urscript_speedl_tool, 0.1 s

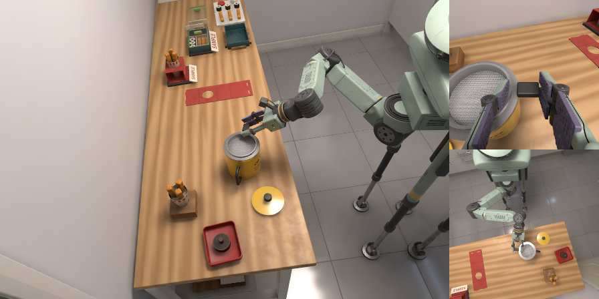R -18 824 720, -79 58 20, 25 0 97, 45. Base. Camera 976, -10 79 60, 99 12 0

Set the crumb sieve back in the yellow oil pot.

speedl(in_tool([0.000, 0.000, 0.000, 0.03, 0.00, -0.03]), a=5)
rq_move(125)
set_base([0.000, 0.000, 0.00])
